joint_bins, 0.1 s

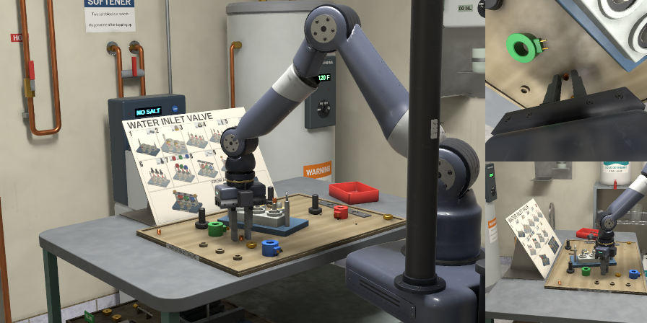R joints -36 45 87 0 48 41, 437 277 24, 0 0 -100, -9 -100 0, 23. Torso joints 544. Base. Camera -988 910 501, 90 -40 -19, -41 -91 -2

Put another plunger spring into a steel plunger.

128 128 128 128 128 128 18 128 128 128 128
